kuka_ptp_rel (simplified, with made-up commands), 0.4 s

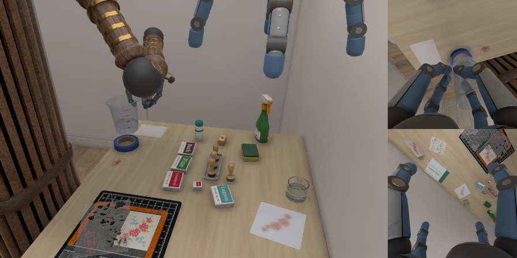R joints 52 101 -76 100 104 -101 -39, 674 -272 642, 0 0 -100, 0 100 0, 195, tips 0 -110 179, 109 0 179, 0 109 179, -109 0 179. L joints -44 56 132 142 -49 -97 10, 205 394 200, -18 -7 -98, 49 -87 -2, 14, tips 0 16 178, 16 0 178, 0 -18 179, -44 0 178. Torso joints 660. Camera 653 -713 741, -18 85 -49, 98 20 0

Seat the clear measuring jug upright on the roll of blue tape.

R: PTP_REL {A1 -0.01, A2 -0.03, A3 -0.03, A4 -0.10, A5 -0.03, A6 0.00, A7 -0.09}
L: PTP_REL {A1 2.15, A2 -1.51, A3 5.19, A4 -5.01, A5 4.81, A6 4.35, A7 2.37}
L: GRIP(0.3)
